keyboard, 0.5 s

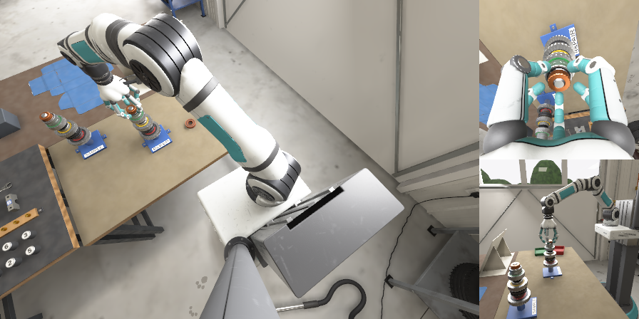R -457 591 479, 0 100 0, -58 0 -82, 54, tips 0 -35 146, 33 -11 146, 21 28 147, -20 28 147, -33 -11 146. Base. Camera 1644, 0 92 38, 100 0 0

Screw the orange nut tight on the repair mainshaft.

> q56 x9 thumb 0 6 0 index -6 3 0 middle -4 -5 0 ring 4 -7 1 little 6 2 0
